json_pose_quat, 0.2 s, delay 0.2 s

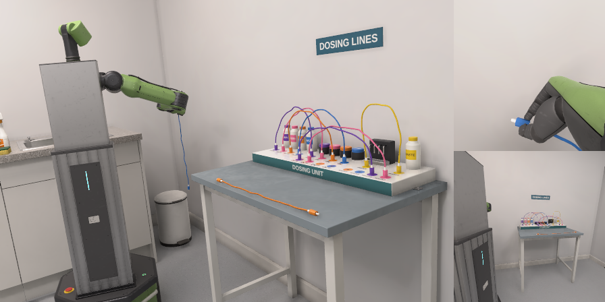R 534 -535 1017, 92 -2 -38, -7 -99 -10, 4, tips 17 32 125, 16 56 126, 7 45 64, -10 43 57. Base. Camera -1952 -230 1220, 95 -23 -19, -25 -96 -9
{"arm": {"position": [0.534, -0.535, 1.017], "rotation": [0.024, -0.829, 0.057, -0.556], "gripper": 0.004, "thumb": [0.017, 0.032, 0.125], "index": [0.016, 0.056, 0.126], "middle": [0.007, 0.045, 0.064], "ring": [-0.010, 0.043, 0.057]}, "base": [0.000, 0.000, 0.000]}

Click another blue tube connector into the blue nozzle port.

{"arm": {"position": [0.544, -0.506, 1.114], "rotation": [0.021, -0.773, 0.088, -0.629], "gripper": 0.000, "thumb": [0.018, 0.044, 0.122], "index": [0.018, 0.045, 0.122], "middle": [0.007, 0.045, 0.063]}, "base": [0.000, 0.000, 0.001]}
